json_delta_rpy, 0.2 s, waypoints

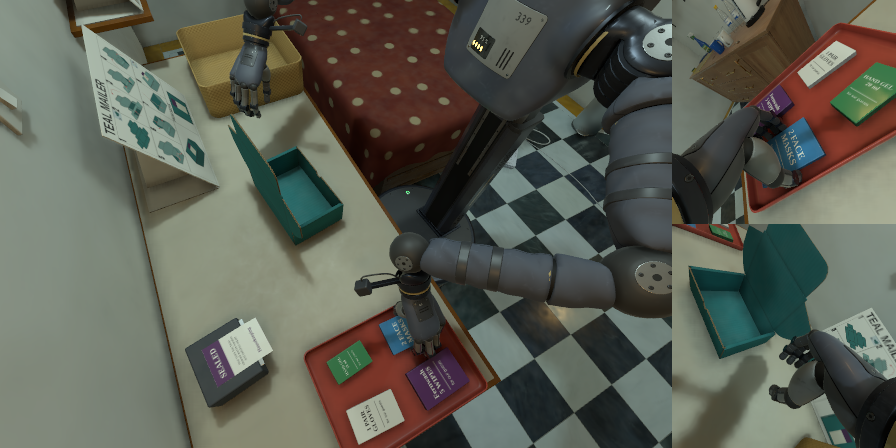R 528 -304 967, 0 0 -100, 79 61 0, 44, tips 15 18 124, 21 76 125, 4 76 125, -13 77 121, -27 78 110. L 503 333 818, 0 1 -100, -14 -99 -1, 70, tips 15 -4 124, 21 -87 125, 4 -93 125, -13 -86 122, -27 -87 110. Camera 714 338 1513, -27 -39 -88, -85 52 3

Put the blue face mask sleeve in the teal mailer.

{"right": {"position": {"x": 0.9, "y": 0.3, "z": -0.3}, "rotation": {"roll": 0.0, "pitch": 0.1, "yaw": 0.0}, "thumb": {"thumb_x": 0.1, "thumb_y": -0.1, "thumb_z": -0.3}, "middle": {"middle_x": 0.0, "middle_y": -0.5, "middle_z": -0.1}, "ring": {"ring_x": 0.0, "ring_y": -0.5, "ring_z": 0.0}, "little": {"little_x": -0.1, "little_y": -0.2, "little_z": -0.1}}, "left": {"position": {"x": -0.9, "y": -0.4, "z": -4.5}, "rotation": {"roll": -0.4, "pitch": 0.3, "yaw": -0.1}, "grip": 0.54, "thumb": {"thumb_x": 1.0, "thumb_y": -16.6, "thumb_z": 0.0}, "index": {"index_x": 0.0, "index_y": 7.5, "index_z": 0.0}, "middle": {"middle_x": 0.0, "middle_y": 4.2, "middle_z": 0.1}, "ring": {"ring_x": 0.1, "ring_y": 0.7, "ring_z": 0.0}, "little": {"little_x": -0.5, "little_y": -3.6, "little_z": -1.0}}}
